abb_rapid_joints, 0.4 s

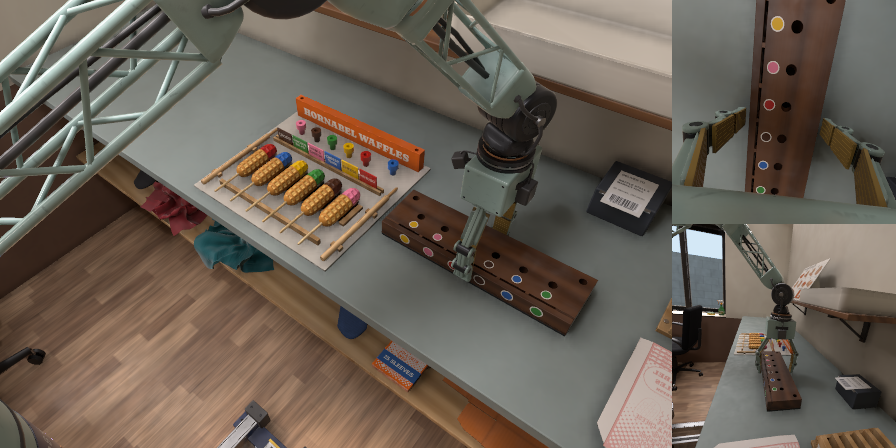R joints 21 59 78 0 43 -111, 901 -337 822, 0 0 -100, 100 0 0, 138. Torso joints 154. Camera 252 -576 1622, 48 47 -74, 65 -76 -7
MoveAbsJ [21.1,59.4,77.9,0.0,42.9,-110.9], vmax, fine, tool0;
g_MoveTo 137.6;
Set_torso [154.3];

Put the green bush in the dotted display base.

MoveAbsJ [19.4,55.9,78.7,1.3,45.6,-106.5], vmax, fine, tool0;
g_MoveTo 92.6;
